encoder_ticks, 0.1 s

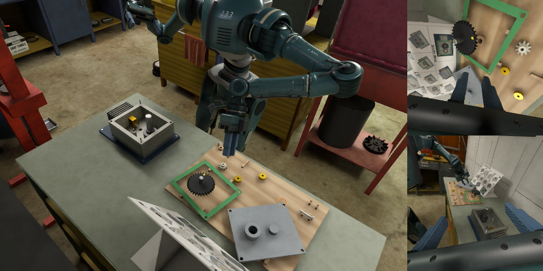R joints -1 43 34 135 -59 82 -57, 307 -213 347, 26 93 -25, 90 -14 41, 110. L joints 97 83 -115 136 -141 80 -18, 392 385 152, 49 37 -79, -84 -6 -54, 27. Torso joints 475. Base. Camera 869 782 800, -49 -54 -69, -76 65 3
2035,2538,2439,3585,1375,2983,1400,110,3146,2995,743,3599,442,2963,1843,27,475,0,0,2048

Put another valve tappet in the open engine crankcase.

2035,2538,2439,3585,1374,2983,1400,110,3139,3109,758,3554,489,2890,1695,27,475,0,0,2048
